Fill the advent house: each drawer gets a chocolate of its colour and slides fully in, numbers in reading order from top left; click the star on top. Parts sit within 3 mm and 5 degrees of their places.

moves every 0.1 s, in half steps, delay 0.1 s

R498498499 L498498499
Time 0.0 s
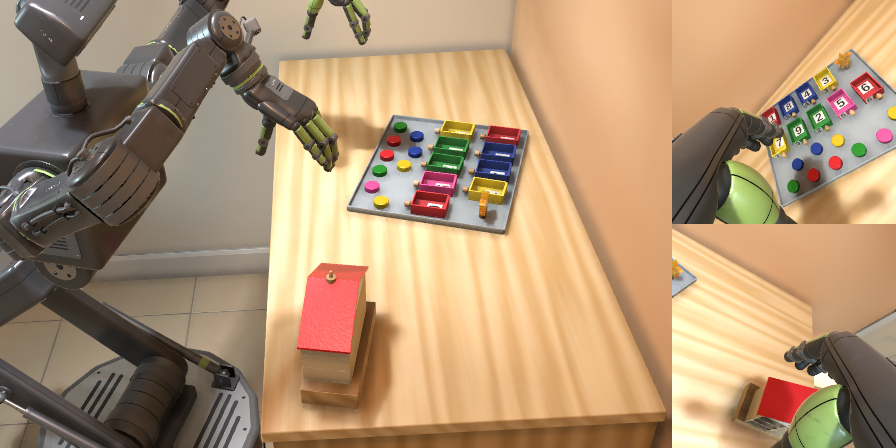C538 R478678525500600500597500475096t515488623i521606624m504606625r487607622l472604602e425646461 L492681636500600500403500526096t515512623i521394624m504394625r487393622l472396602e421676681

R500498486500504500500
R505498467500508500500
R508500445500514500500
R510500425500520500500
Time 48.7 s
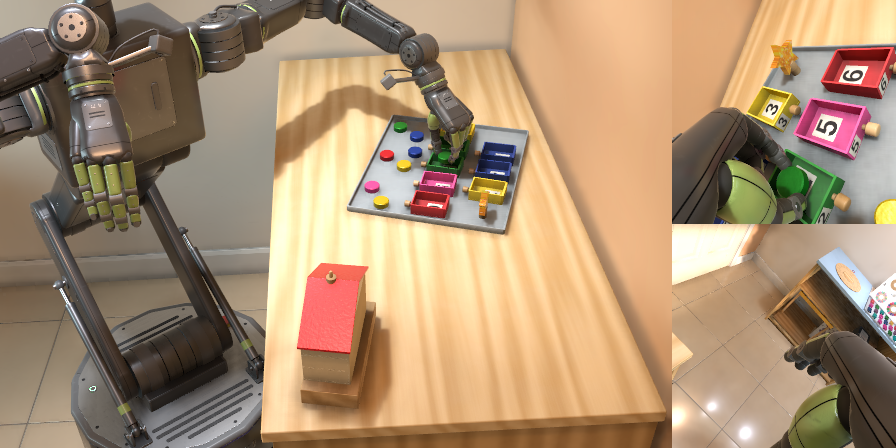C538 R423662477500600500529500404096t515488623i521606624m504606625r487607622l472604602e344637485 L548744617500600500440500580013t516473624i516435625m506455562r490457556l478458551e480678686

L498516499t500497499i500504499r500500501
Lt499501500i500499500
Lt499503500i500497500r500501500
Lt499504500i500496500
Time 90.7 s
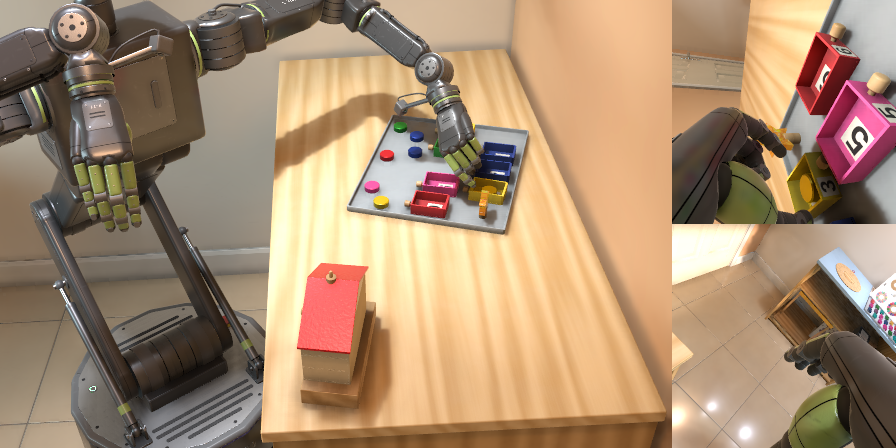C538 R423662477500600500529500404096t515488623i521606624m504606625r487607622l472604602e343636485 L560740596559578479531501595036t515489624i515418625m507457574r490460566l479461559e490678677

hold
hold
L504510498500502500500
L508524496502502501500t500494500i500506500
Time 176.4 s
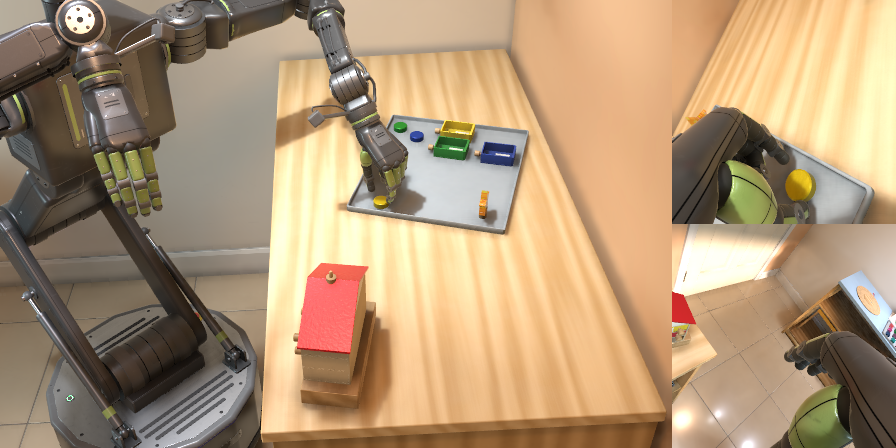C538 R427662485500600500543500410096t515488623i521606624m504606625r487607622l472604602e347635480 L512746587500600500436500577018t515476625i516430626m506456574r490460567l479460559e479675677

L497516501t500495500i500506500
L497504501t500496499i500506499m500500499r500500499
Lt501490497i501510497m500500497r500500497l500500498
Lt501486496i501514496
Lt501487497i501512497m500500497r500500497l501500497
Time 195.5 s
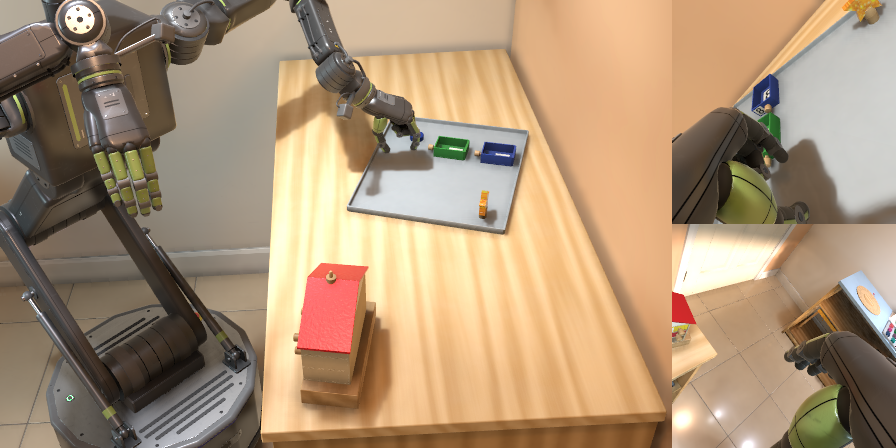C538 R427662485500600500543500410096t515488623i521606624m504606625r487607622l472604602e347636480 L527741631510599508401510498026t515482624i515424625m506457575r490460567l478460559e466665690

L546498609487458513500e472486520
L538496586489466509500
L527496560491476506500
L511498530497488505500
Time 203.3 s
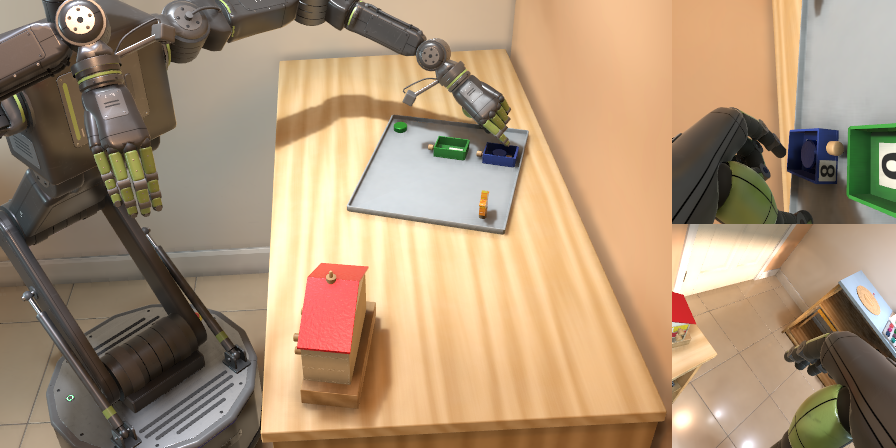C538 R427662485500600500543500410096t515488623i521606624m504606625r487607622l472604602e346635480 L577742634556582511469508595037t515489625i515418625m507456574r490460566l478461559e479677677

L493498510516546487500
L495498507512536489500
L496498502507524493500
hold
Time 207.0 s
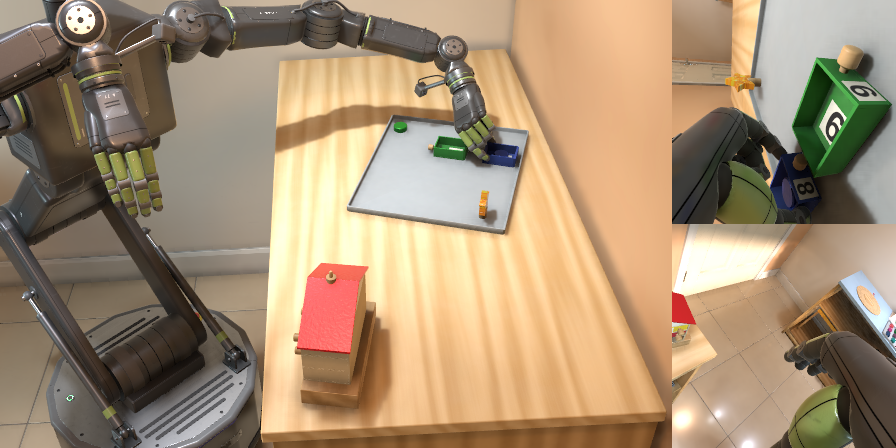C538 R427662485500600500543500410096t515488623i521606624m504606625r487607622l472604602e346635480 L573747628560577478533500594030t515485624i515422625m507456574r490460565l479461559e483688667

Lt501490499i501510499m500500499r500500499l500500499
Lt502481497i502518497m500500497r500500497l500500497
Lt502477495i502522495
Lm500500497r500500497l501499497
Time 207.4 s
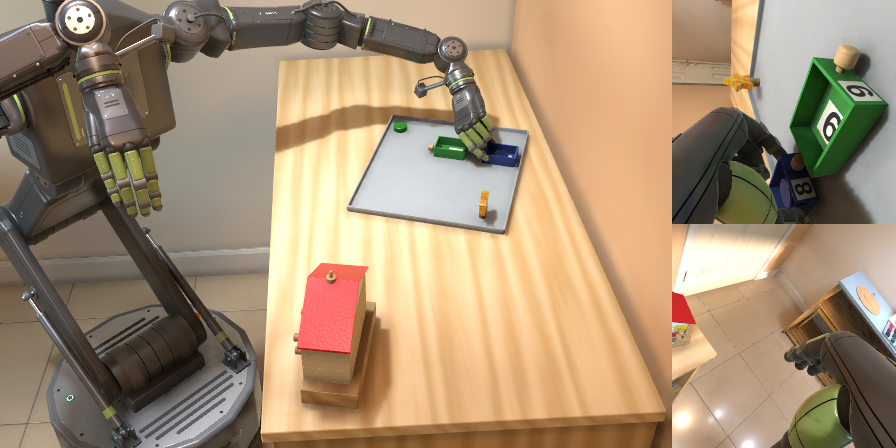C538 R427662485500600500543500410096t515488623i521606624m504606625r487607622l472604602e346635480 L573747629560577479533500594028t515483624i515424625m507456572r490460564l479461557e483688667

L497494501t502476495i503524495m500500497r500500497
L497480501m500500497r500500497l501499498
L495462497m500500497r500500497l500500498
L483454486
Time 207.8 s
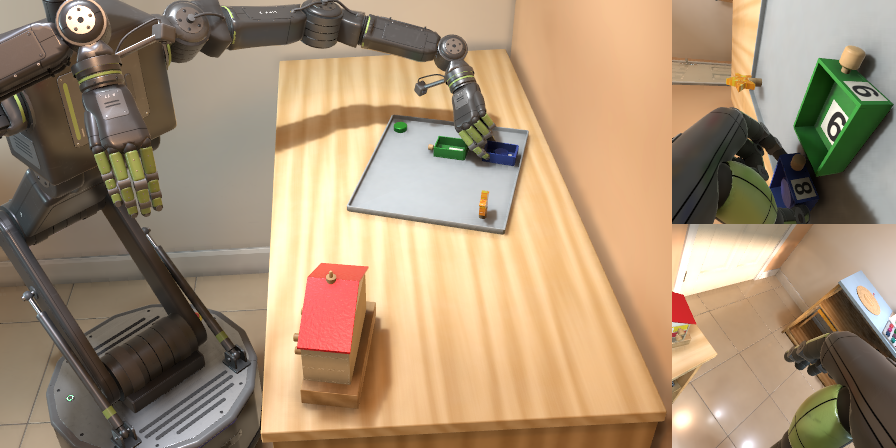C538 R427662485499600500543500410096t515488623i521606624m504606625r487607622l472604602e346635480 L572744628560577479533500594028t515483624i515424625m507456568r490460560l479460554e483686669

L469458471m500500497r500499497l500500498
L457466461500498500500
L448476452m500500497l500499499
L437488443m500499498r500499499l500499499
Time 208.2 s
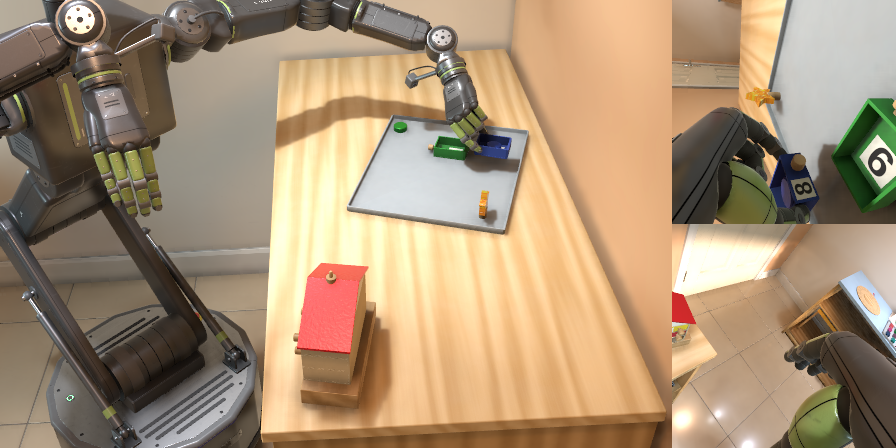C538 R426662485500600500543500410096t515488623i521606624m504606625r487607622l472604602e346635480 L564737621561577480532500595028t515483624i515424625m507456565r490459557l479460552e478678677

L432494436499498497500
L429498434
L430498435500498500500m500500499r499499499l500499500
L435498439
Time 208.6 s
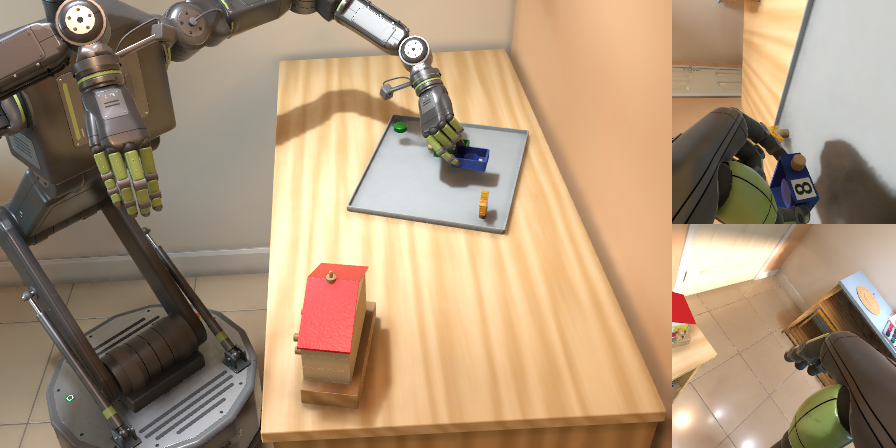C538 R427662485500600500543500410096t515488623i521606624m504606625r487607622l472604602e347635480 L549737607562576481530500595028t515483624i515424625m507455563r490458557l478459551e475672682

L442496446
L450498453500500500500
L455498460
L460498463
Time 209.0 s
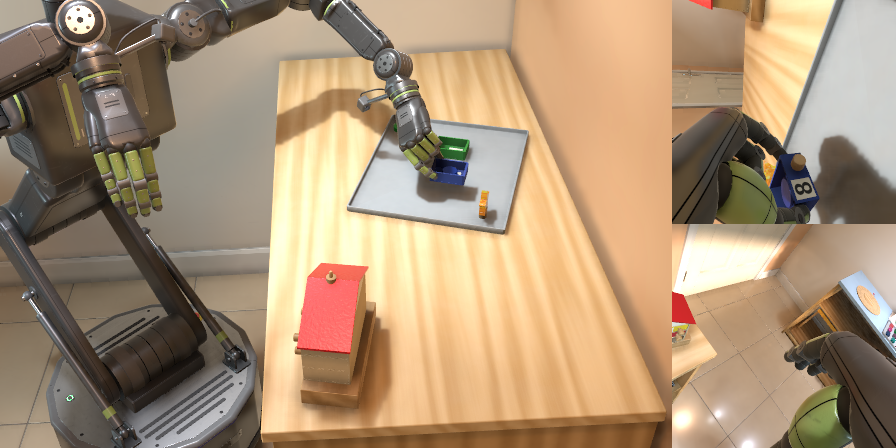C538 R427662485500600500543500410096t515488623i521606624m504606625r487607622l472604602e347635480 L539737597562576481530500595028t515483624i515424625m507455563r490458556l478458551e474671682

L462498464500498500500
L463496465
L462496467
L464498468
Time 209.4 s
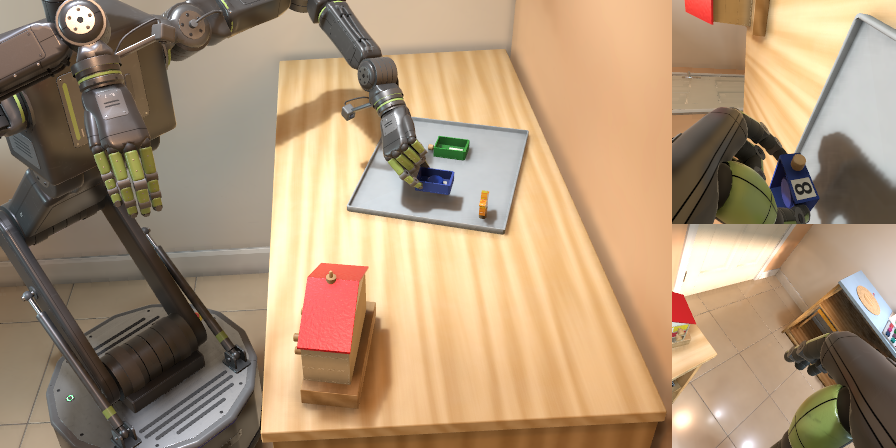C538 R427662485500600500543500410096t515488623i521606624m504606625r487607622l472604602e347635480 L531737589562576481529500596028t515483624i515424625m507455563r490458556l478458551e475672682

L464500468500498500500
L464498468
L463498465498498499500
L462498464
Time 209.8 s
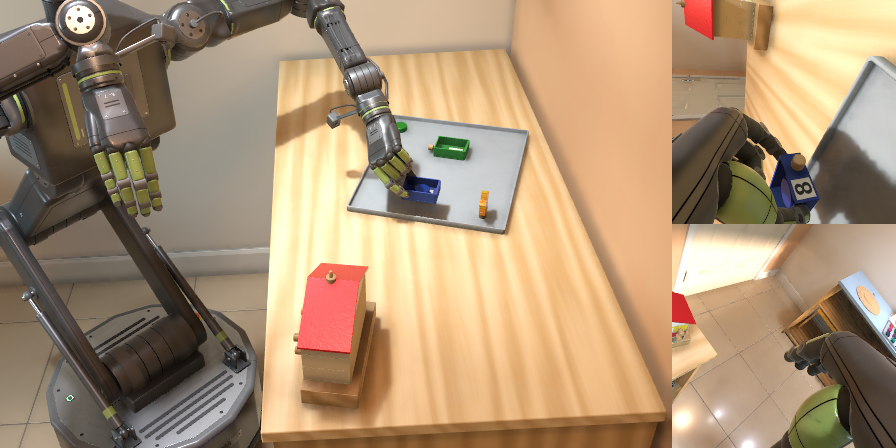C538 R427662485500600500543500410096t515488623i521606624m504606625r487607622l472604602e347635480 L523737582562576482528500596028t515483624i515424625m507455563r490458556l478458551e476675680

L457498461
L452496457501498498500
L448496452
L439498444500498500500e520540468
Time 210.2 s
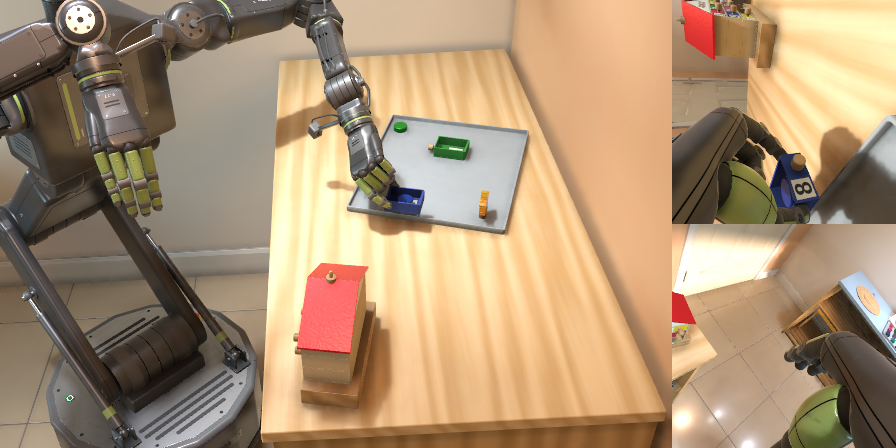C538 R427662485500600500543500410096t515488623i521606624m504606625r487607622l472604602e347635480 L513737573563576483528499596028t515483624i515424625m507455563r490458556l478458551e479682676

L432498436498498499500
L427496430498498499500
L422498427500498500500
L420498426501498498500
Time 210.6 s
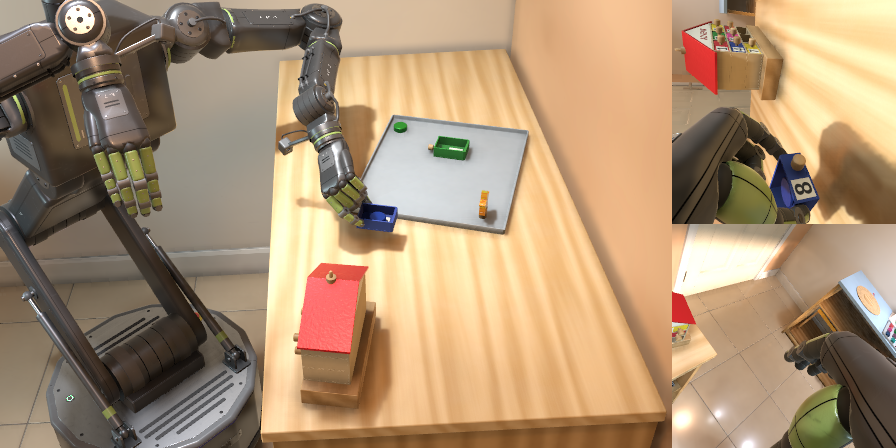C538 R427662485500600500543500410096t515488623i521606624m504606625r487607622l472604602e347635480 L498737558563576483526500597028t515483624i515424625m507455563r490458556l478458551e483695664

L422498427500496500500
L423498425
L424500424500498500500
L427500423499498497500
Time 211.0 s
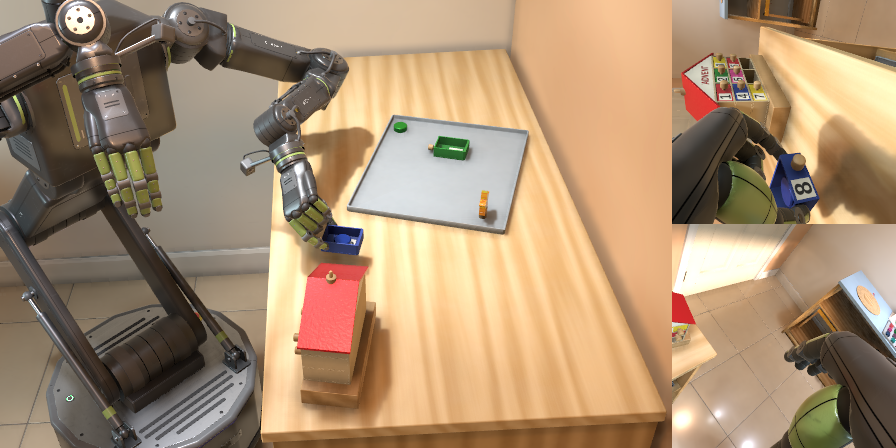C538 R427662484499600500543500410096t515488623i521606624m504606625r487607622l472604602e347635480 L482737542563576484524500597028t515483624i515424625m507455563r490458556l478458551e484711642

L429500420499498497500
L434498416500498500500
L436498413500498500500
L443500410
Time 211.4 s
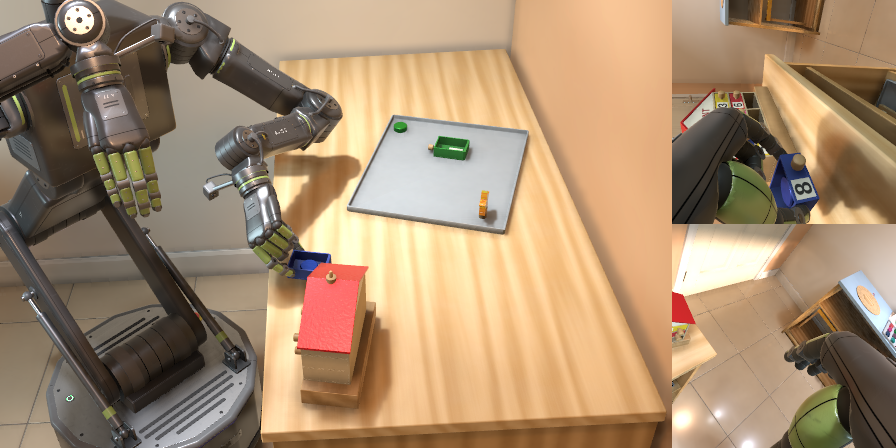C538 R426662484500600500543500410096t515488623i521606624m504606625r487607622l472604602e347635480 L467738524564575486522499597028t515483624i515424625m507455563r490458556l478458551e479720617

L451500406500498500500e466504394
L459498404
L466498404498498499500t503476495r500499499
L481500407
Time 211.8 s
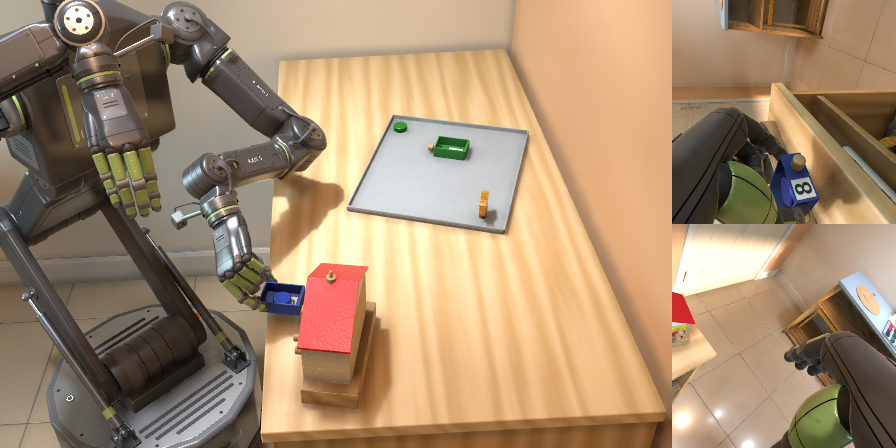C538 R426662484500600500543500410096t515488623i521606624m504606625r487607622l472604602e347635480 L458738503565575487520499598028t515483624i515424625m507455563r490458556l478458551e470720595

L498498414
L520498443
L531498473
L524498493
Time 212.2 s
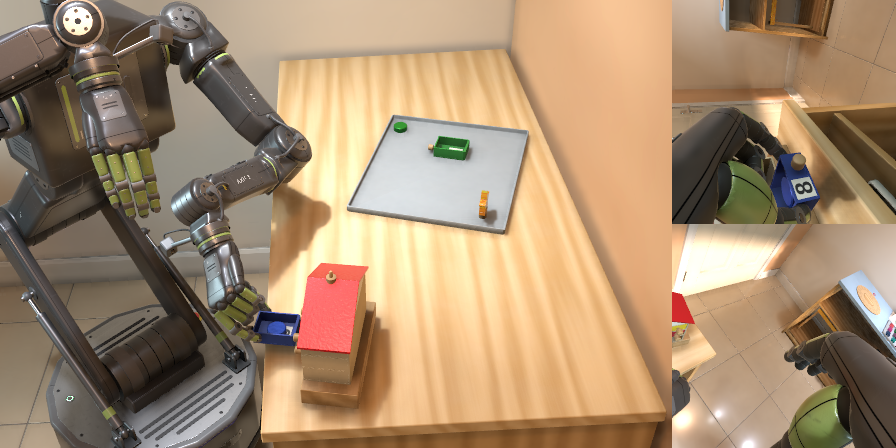C538 R426662484500600500543501410096t515488623i521606624m504606625r487607622l472604602e347635480 L461738489565575487520499598028t516483624i515424625m507455563r490457556l478458551e466717585

hold
hold
hold
L501498503
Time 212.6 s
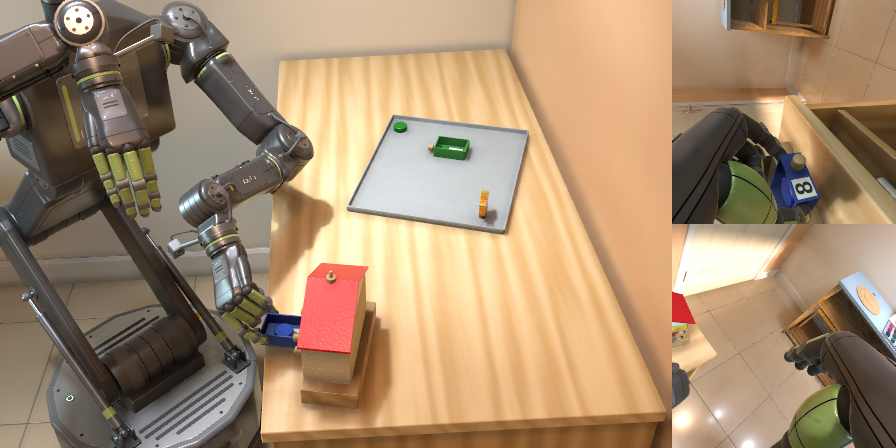C538 R426662484500600500543500410096t515488623i521606624m504606625r487607622l472604602e347635480 L462738489565575487521499598028t516483624i515424625m507455563r490457556l478458551e467717586

hold
L502498504
L502498504
L502498504500498500500
hold
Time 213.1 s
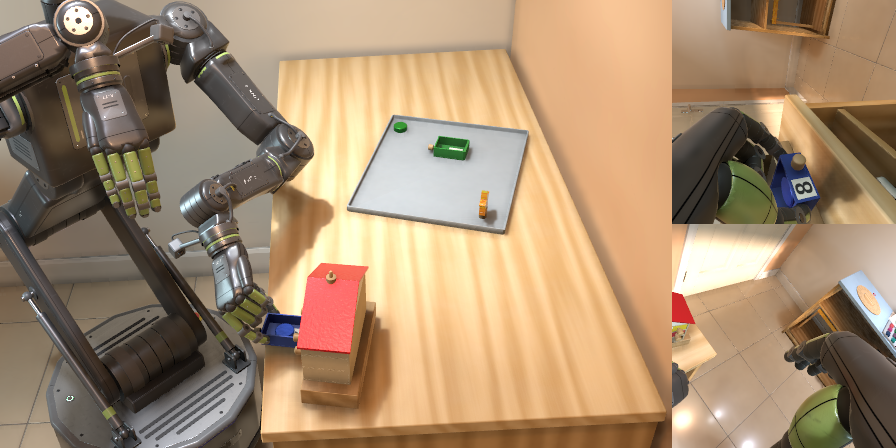C538 R426662484500600500543501410096t515488623i521606624m504606625r487607622l472604602e347635480 L462738489565575487520499598028t516483624i515424625m507455563r490457556l478458551e467717586

hold
L504496501499500502500
L509496497498500503500
L514496497
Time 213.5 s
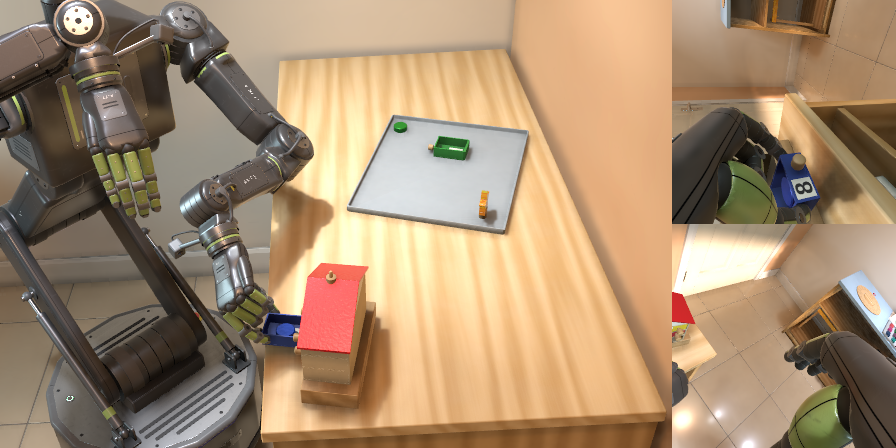C538 R426662484500600500543501410096t515488623i521606624m504606625r487607622l472604602e347635480 L463738489565575487520500598028t516483624i515424625m507455563r490457556l478458551e467717586

L516496499
L517498500
L514498500
hold
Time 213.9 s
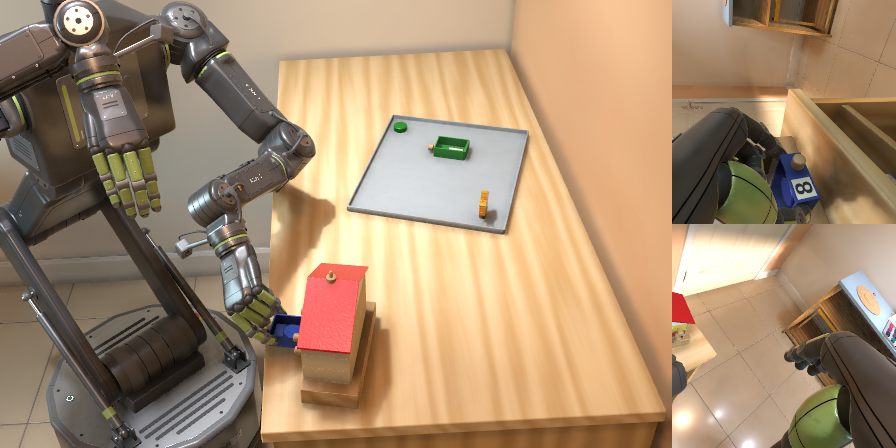C538 R426662484500600500543501410096t515488623i521606624m504606625r487607622l472604602e347635480 L466738488564576487520500598028t516483624i515424625m507455563r490457556l478458551e468716586

hold
L501498503
hold
L503498502
L518498498
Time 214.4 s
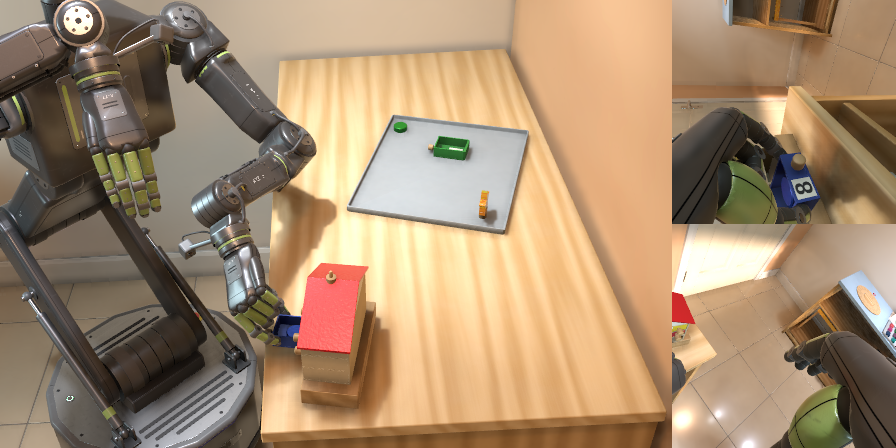C538 R426662484500600500543500410096t515488623i521606624m504606625r487607622l472604602e347635480 L467738488564576487520500598028t516483624i515424625m507455563r490457556l478458551e468716587

L535498495
L537498496t501476495
L527498499t501482497i502518496
L514498500t500494499i500506499
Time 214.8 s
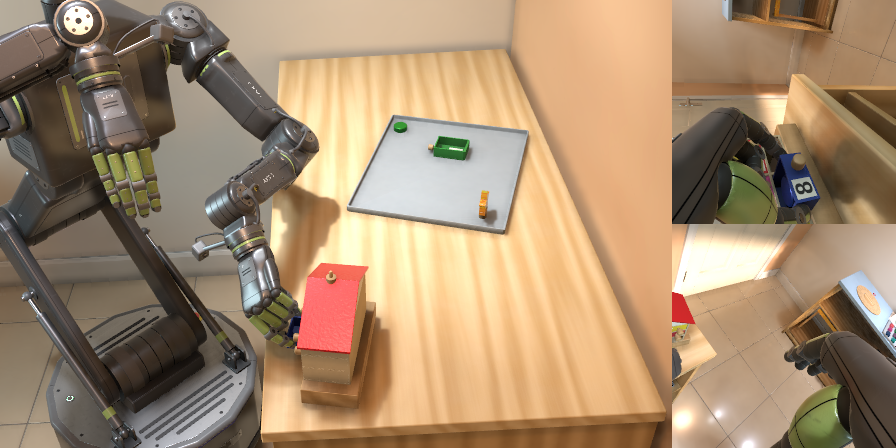C538 R426662484500600500543501410096t515488623i521606624m504606625r487607622l472604602e347635480 L474738486564576487520500598029t515484624i515424625m507455563r490457556l478458551e470714587

Lt500501500i500499500
Lt500503500i500497500
Lt500504500i500496500
Lt500504500i500495500m500501505r500502504l501502503
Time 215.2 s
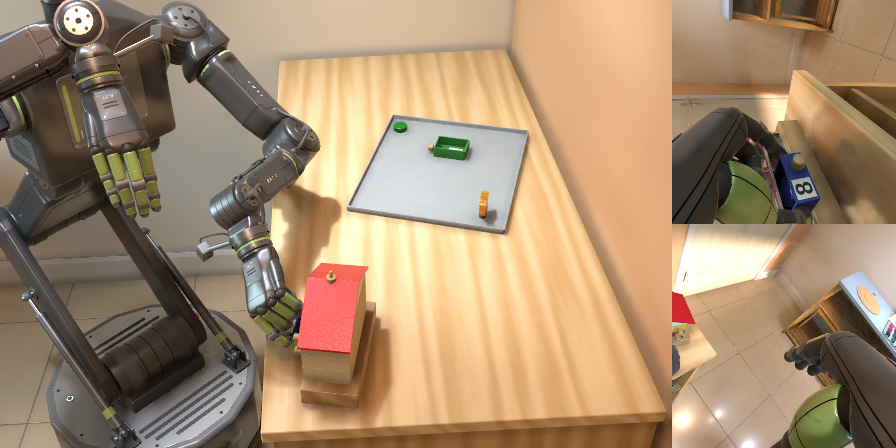C538 R426662484500600500543500410096t515488623i521606624m504606625r487607622l472604602e347635480 L474738486564575487520500598034t515487624i515420625m507455563r490457556l478458551e470714587

Lt500502500i500497500m500501506r500501504l500501503
Lm500500507r500502507l500501504
L495498504m500500506l500501502
L479500510m500500505r500500503l500500502
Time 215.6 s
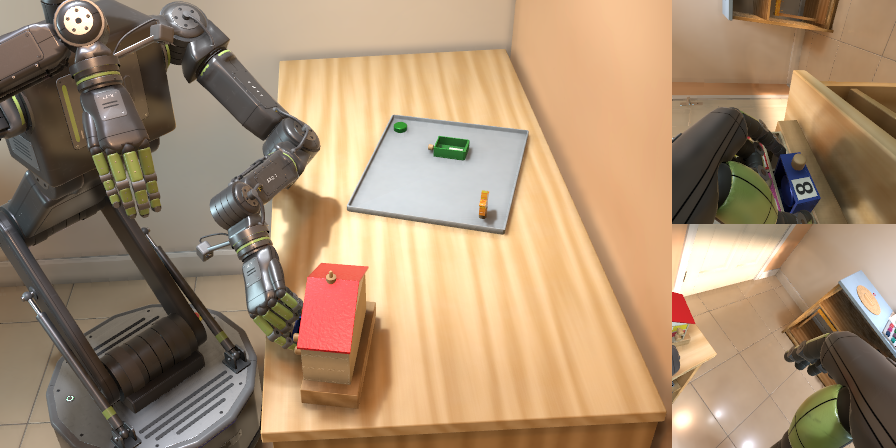C538 R426662484500600500543501410096t515488623i521606624m504606625r487607622l472604602e347635480 L474738486564575487520500598037t515489624i515418625m507456571r490460563l478460555e470714587

L462502517501498498500r500500502l500500502
L459504532500498493500r500500502
L468504543498500492500r500500502l500500502
L491502538l501500501e512506525
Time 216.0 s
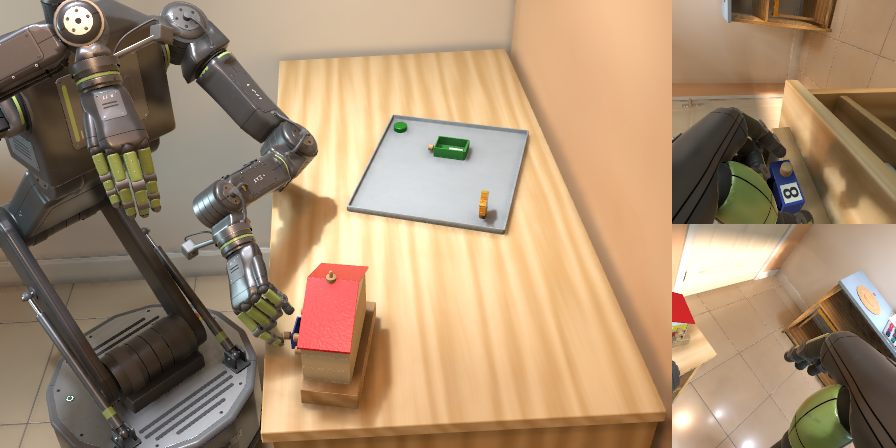C538 R426662484500600500543501410096t515488623i521606624m504606625r487607622l472604602e347635480 L467739492567573487519500598037t515489624i515418625m507456574r490460565l478460558e469718590

L515500520501500498500r500500501
L531498504l501501501
L538498497
L532496495
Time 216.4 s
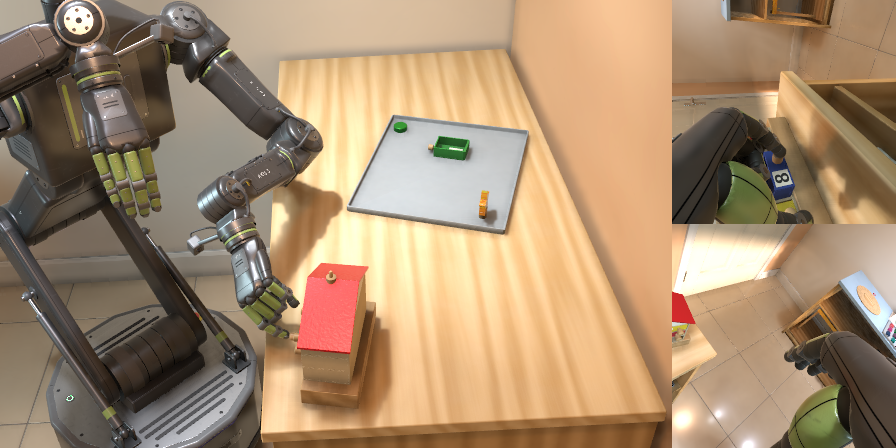C538 R426662484500600500543501410096t515488623i521606624m504606625r487607622l472604602e347635480 L472740494567573487519499598037t515489624i515418625m507456574r490460566l479460559e472717593

L524498497
L512498501
L501498503
L487496505
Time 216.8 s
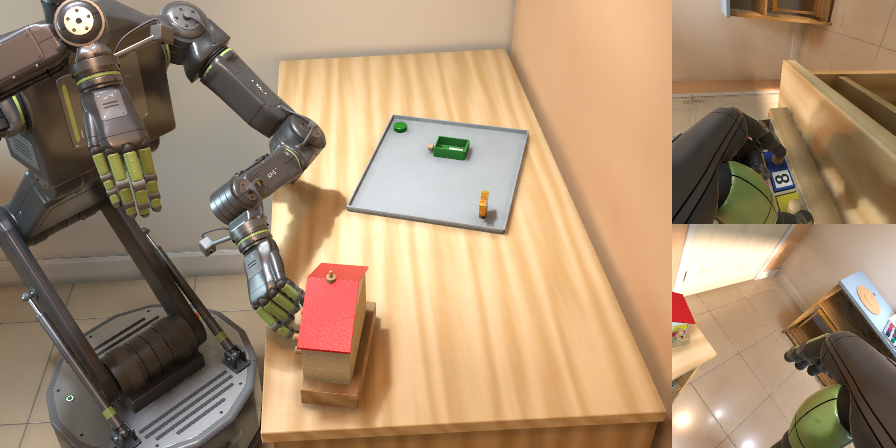C538 R426662484500600500543500410096t515488623i521606624m504606625r487607622l472604602e347635480 L475739493568573487519499598037t515489624i515418625m507456574r490460566l479461559e473716593

L474496506
L469494506
L472494505
L484496506
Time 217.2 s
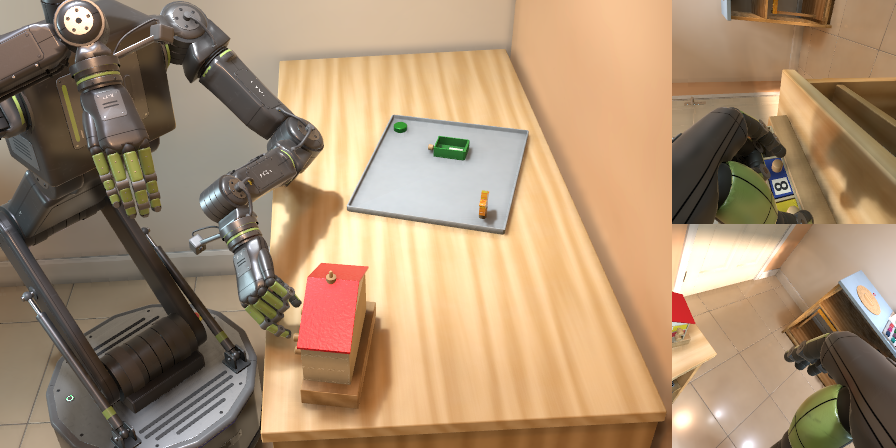C538 R426662484500600500543500410096t515488623i521606624m504606625r487607622l472604602e347635480 L469739494568573487519499598037t515489624i515418625m507456574r490460566l479461559e471717592

hold
hold
hold
L504500483499500504500t499488500i500512500
L508500464500500507500
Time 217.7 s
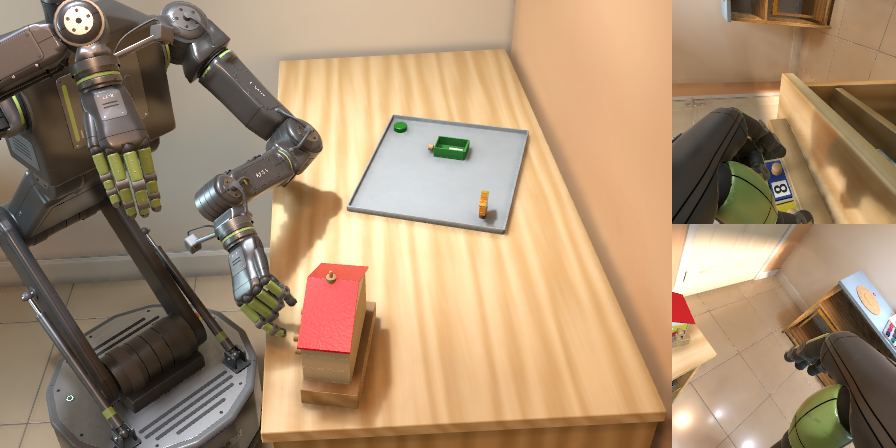C538 R426662484500600500543500410096t515488623i521606624m504606625r487607622l472604602e347635480 L469739494567573487519499598036t515489624i515418625m507456574r490460566l479461559e471717591

L509500455499500509500t500489500i500511500
L508500460500500507500t500497500
L506498477499500504500t500498500
Li500503499
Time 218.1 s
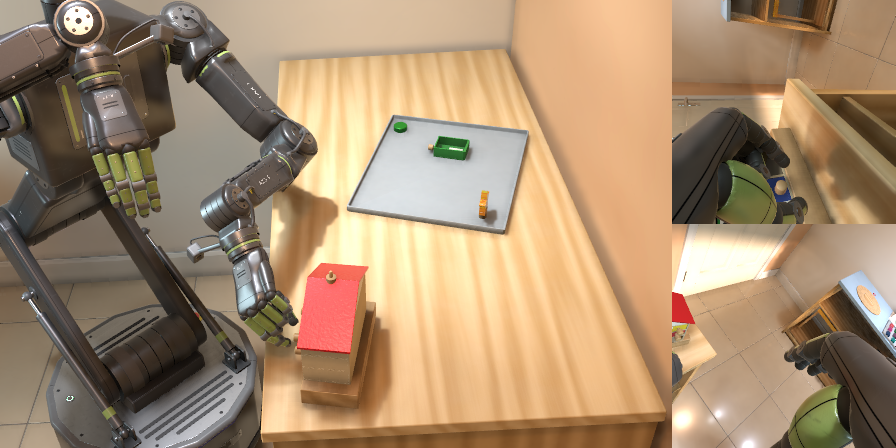C538 R426662484500600500543501410096t515488623i521606624m504606625r487607622l472604602e347635480 L471740485563577488519500598018t515477624i515431625m507456574r490460566l479461559e468715585

Lt501493498i501509498m500500499r500500498l500500499
L499498504500500500500t500497500i500503500m499500501r500500499l500500501
Lt501494499i501504499m500500499r500500498l500500499
L502500501499500494500t500502501i500495501m500500501r500500501l500500501
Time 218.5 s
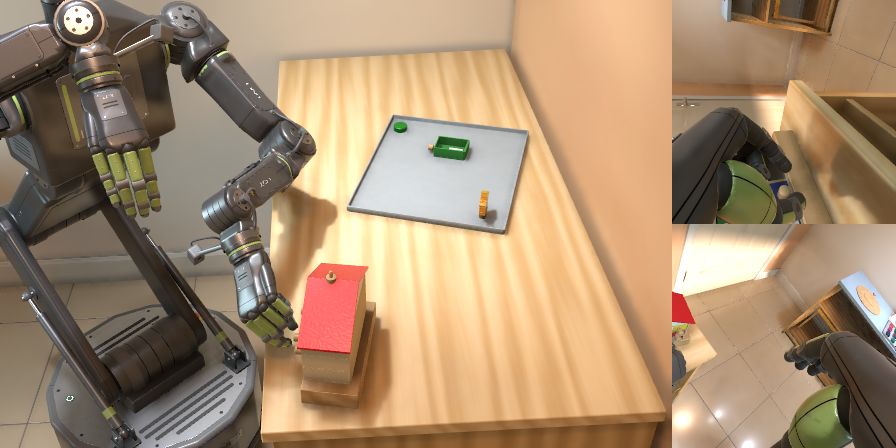C538 R426662484500600500543500410096t515488623i521606624m504606625r487607622l472604602e347635480 L471740485563577488519500598011t515473624i515436625m506456574r490460565l479461559e468715586

L504498501498500489500i499495501
L509500501497500483500
L512500501496500478500
L511502502496500478500
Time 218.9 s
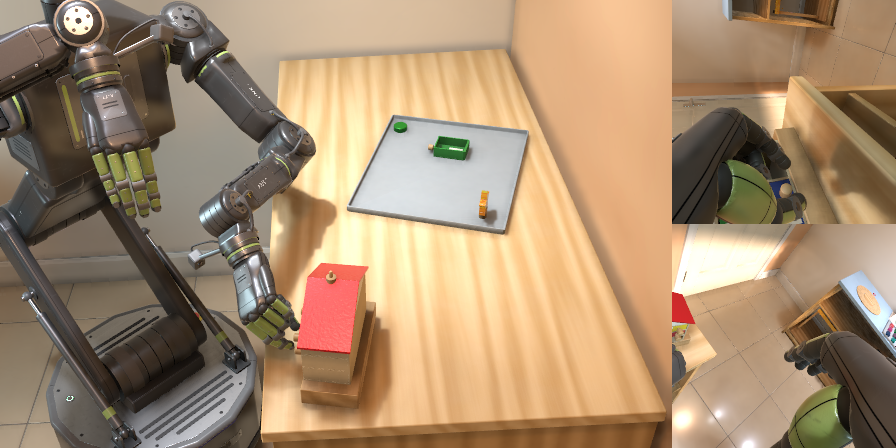C538 R426662484500600500543500410096t515488623i521606624m504606625r487607622l472604602e347635480 L472740485570570486519500598014t515474624i515432626m507456574r490460566l478461560e468715586

L509500501497500483500t500494500i501507500
L513498499500500490500i501511500
L517498500t499494500i500506500
L512498501t499495500i500505500
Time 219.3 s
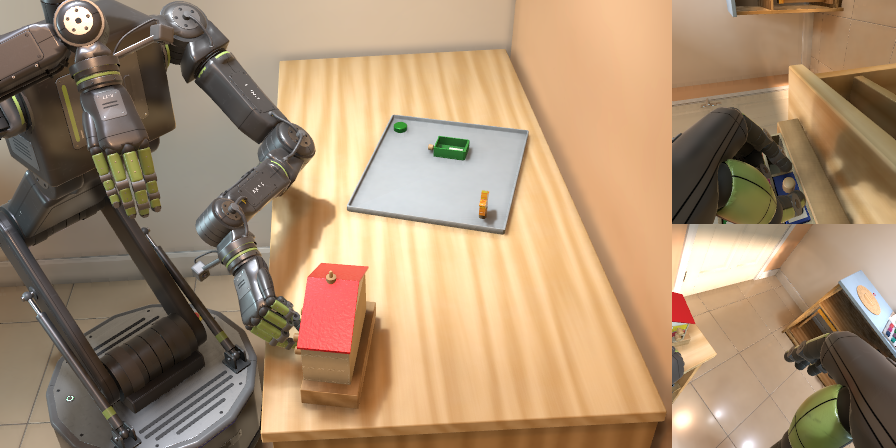C538 R426662484500600500543500410096t515488623i521606624m504606625r487607622l472604602e347635480 L475740484577562486519499598006t515469625i516440626m507456574r490460566l478461560e468716586

Lt500496500
Lt501498499i501504499
Lt501494498i501508497m500500498r500500498l501500498
Lm500500497r500500497
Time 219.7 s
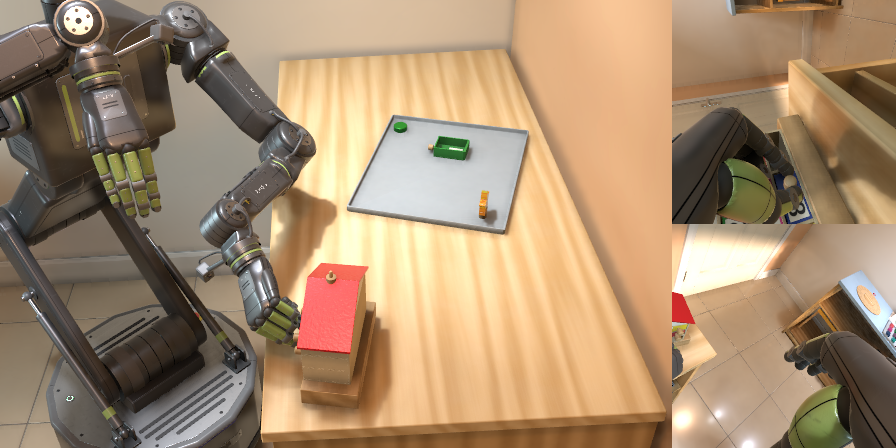C538 R426662484500600500543501410096t515488623i521606624m504606625r487607622l472604602e347635480 L476740484577562486519499598002t515466624i516442626m507456574r490460566l478461560e468715586

Lt500493498i501507498m500500497r500500497l501500497
Lm500500497r500500497
Lm500500497r500500497l500500498
Lm500500497r500500497l500500498
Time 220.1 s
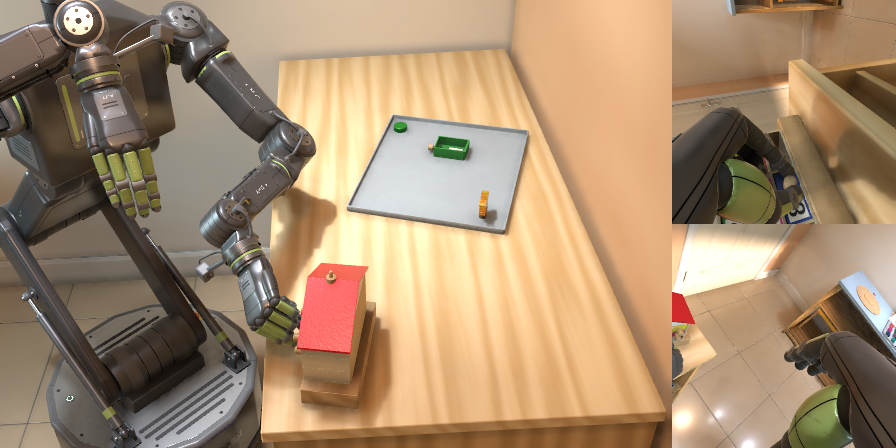C538 R426662484500600500543501410096t515488623i521606624m504606625r487607622l472604602e347635480 L476740484577562486519499598001t515466624i516443626m507456570r490460562l479461556e468715586

hold
Lt501493498m500500497r500499498l500499498
L495496504
L491496503
L488498504m500500498r500499498l500499499
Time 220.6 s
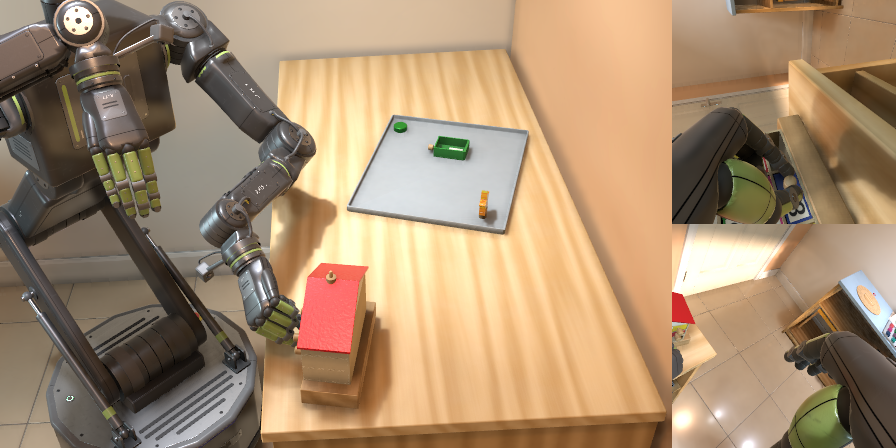C538 R426662484500600500543501410096t515488623i521606624m504606625r487607622l472604602e347635480 L476740484577562486519499598001t515466624i516443626m507456566r490459559l478460553e468716586

L488498504
L487498505
L487498505
L489498505
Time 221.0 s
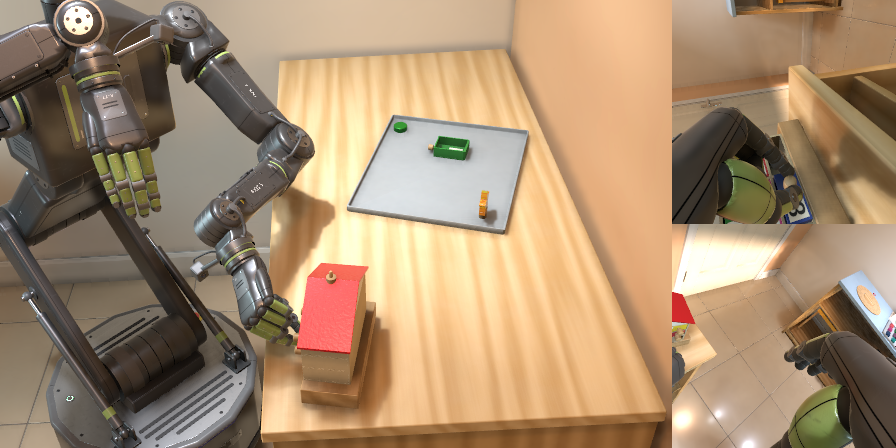C538 R426662484500600500543501410096t515488623i521606624m504606625r487607622l472604602e347635480 L473740485577562486519499598001t515466624i516443626m507456565r490458557l478459553e467716586

L489498505
L488498504
L488498504
L488496504
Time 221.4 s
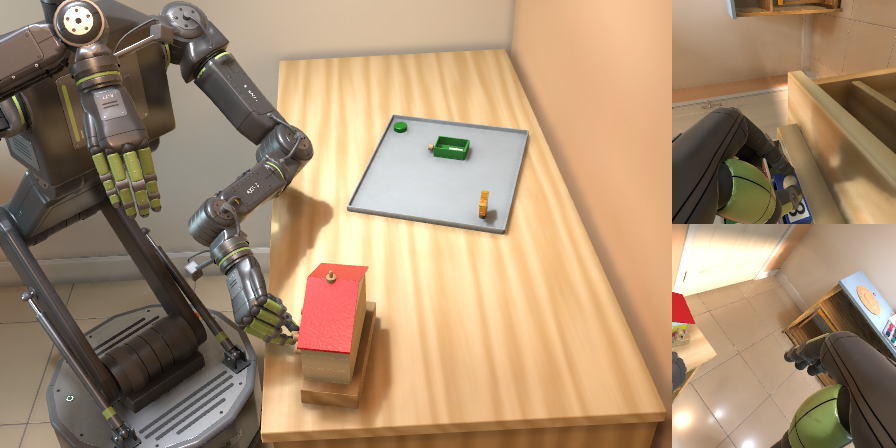C538 R426662484500600500543501410096t515488623i521606624m504606625r487607622l472604602e347635480 L471740485577562486519499598001t515466624i516443626m507456565r490458557l478459553e466717586

L489496505
L492498504
hold
hold
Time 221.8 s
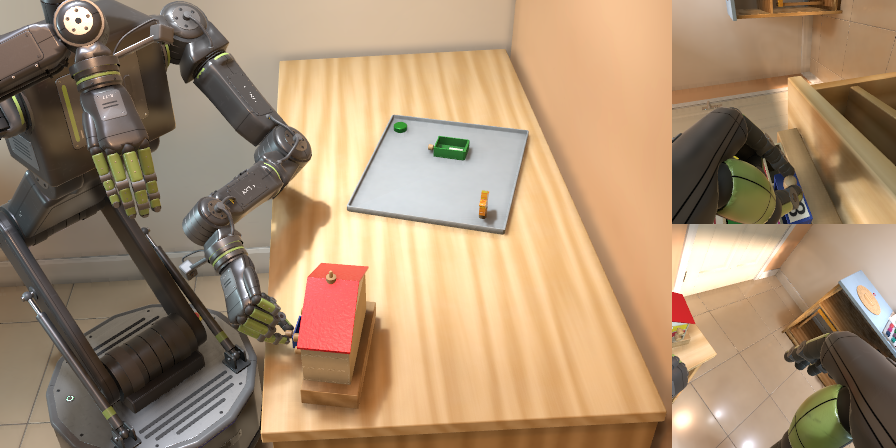C538 R426662484500600500543501410096t515488623i521606624m504606625r487607622l472604602e347635480 L469740485577562486519499598001t515466624i516443626m507456565r490458557l478459553e466717585

Lt501494498
Lt500497499i500503499
Lt500501500i500499500
Lt500502500i500497500
Lt500504500i499496500
Lt500513500i499486500m500500502r500500502l500500502
Lt500522500i499477500r500503503
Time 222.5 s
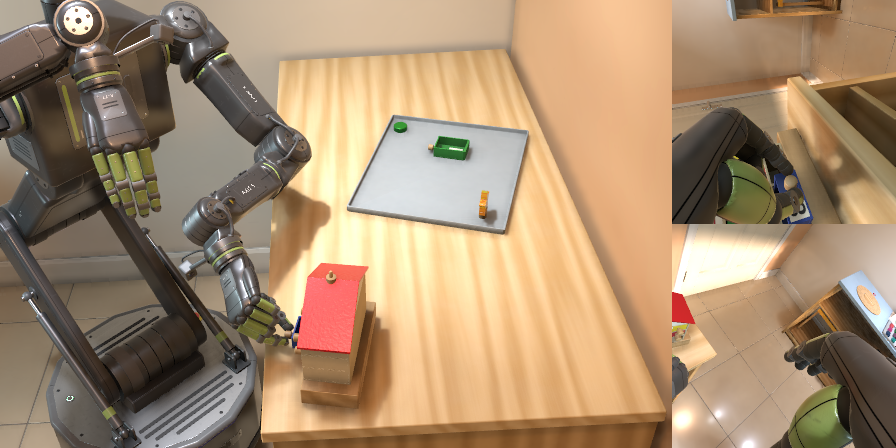C538 R426662484500600500543501410096t515488623i521606624m504606625r487607622l472604602e347635480 L469740485577562486519499598011t515472624i515436626m507456565r490458558l478459553e466717585

Lt500517500m500501507r500501506l501502503
Lm499501507l500501503
Lm499500506r500500503l500500503
Lr500500502l500500502
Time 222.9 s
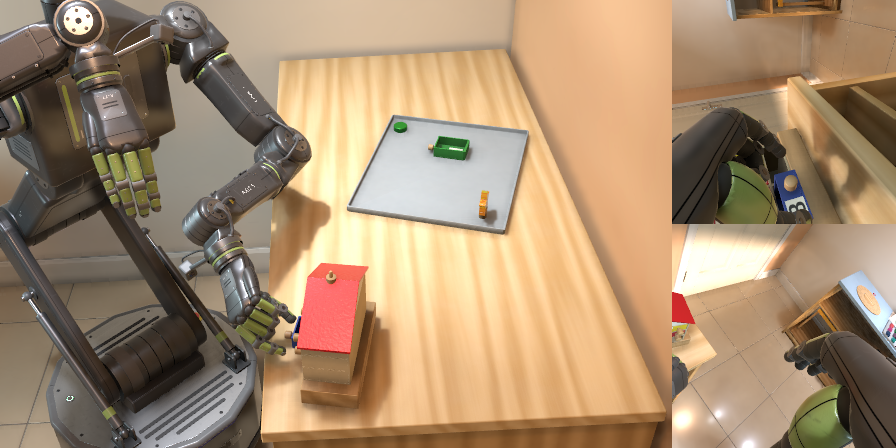C538 R426662484500600500543501410096t515488623i521606624m504606625r487607622l472604602e347635480 L469740485577562486519499598036t515489624i515417626m506457573r490460564l478460557e466717585

Lr500500502
Ll500500501
L499496504499500504500l500500501
L501494506500500510500
L504490508503500517500l501501501
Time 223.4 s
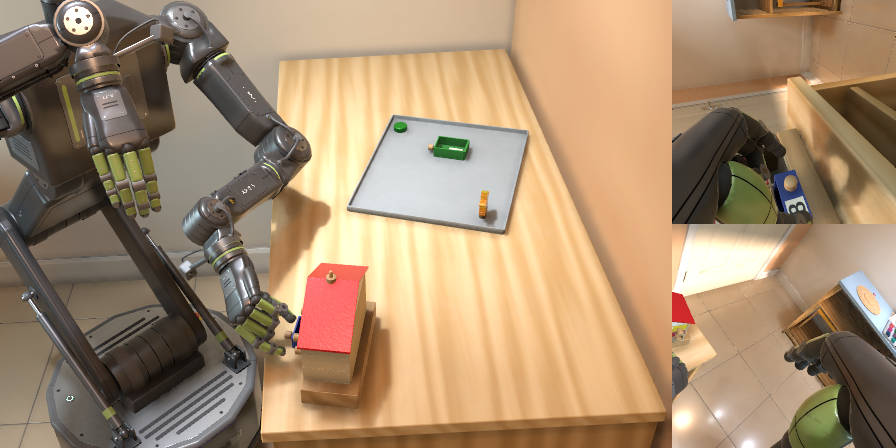C538 R426662484500600500543501410096t515488623i521606624m504606625r487607622l472604602e347635480 L469740486575564486519500598037t515489624i515417626m506456574r490460566l478460559e466717586

L506488509503500524500e517488504
L504490508501502523500
L505492506502500518500
L512492503502500511500
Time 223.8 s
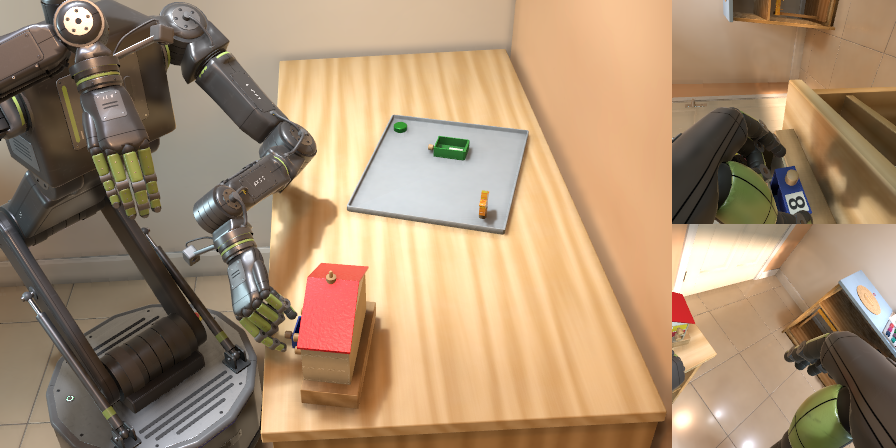C538 R426662484500600500543501410096t515488623i521606624m504606625r487607622l472604602e347636480 L469739487565575487519501598037t515489624i515417626m506456574r490460566l479461559e469715587

L519496501
L523498499
L523498499
L514498500
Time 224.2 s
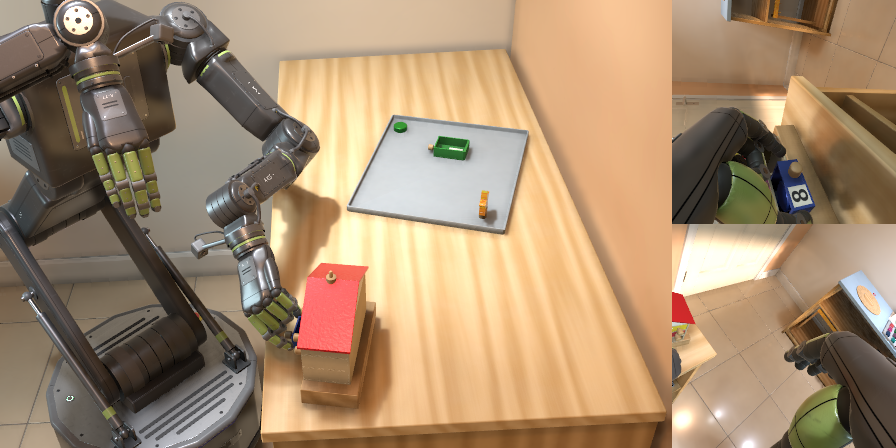C538 R426662484500600500543500410096t515488623i521606624m504606625r487607622l472604602e347636480 L473738486562577488519500598037t515489624i515417626m506456574r490460566l479461559e470714587

L506498502
hold
hold
Lt500492500i500508500
Lt500496500i500503500
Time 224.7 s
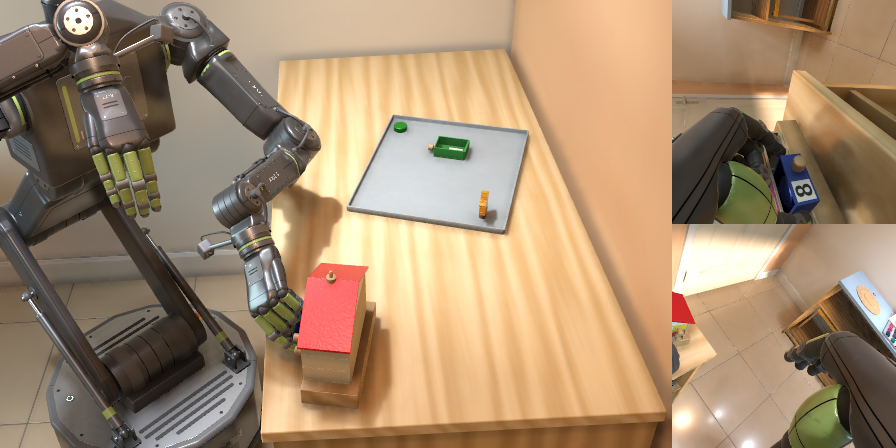C538 R426662484500600500543500410096t515488623i521606624m504606625r487607622l472604602e347636480 L475738486562577488519500598037t515489624i515417626m506456574r490460566l479461559e470714587

Lt500499500
Lt501496500i501506499
Lt501487499i502515498m500500498r500500498l500500498
Lt501478496i502522496m501500497r500500497
